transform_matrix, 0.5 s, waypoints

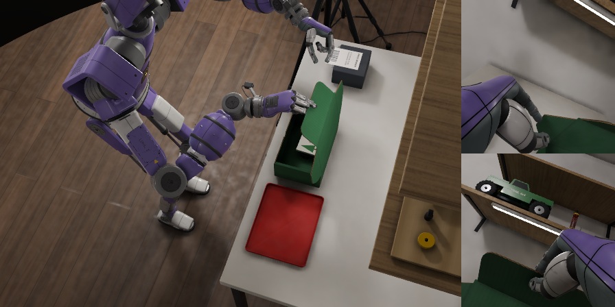R 583 0 272, 83 26 -50, 52 -1 86, 0, tips 16 42 123, 18 53 126, 6 45 63, -10 42 56. L 560 208 235, 29 -81 -50, -94 -34 -1, 10, tips 15 -29 124, 15 -64 125, 6 -44 74, -10 -40 66. Base. Camera 786 -908 1654, -24 44 -87, 94 34 -9
right matrix: -0.222 0.518 0.826 0.583 0.965 -0.006 0.263 0.000 0.141 0.855 -0.499 0.272; gripper: 0.000; thumb: 0.016 0.042 0.123; index: 0.018 0.053 0.126; middle: 0.006 0.045 0.063; ring: -0.010 0.042 0.056
left matrix: 0.165 -0.942 0.293 0.560 -0.474 -0.336 -0.814 0.208 0.865 -0.005 -0.501 0.235; gripper: 0.010; thumb: 0.015 -0.029 0.124; index: 0.015 -0.064 0.125; middle: 0.006 -0.044 0.074; ring: -0.010 -0.040 0.066
base: 0.000 0.000 0.000

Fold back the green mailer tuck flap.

right matrix: -0.249 0.292 0.923 0.572 0.965 -0.002 0.261 0.000 0.078 0.956 -0.282 0.228; thumb: 0.017 0.057 0.117; index: 0.020 0.033 0.117; ring: -0.010 0.043 0.056
left matrix: 0.166 -0.942 0.293 0.561 -0.474 -0.337 -0.814 0.208 0.865 -0.004 -0.502 0.235; index: 0.015 -0.065 0.125; ring: -0.010 -0.041 0.067
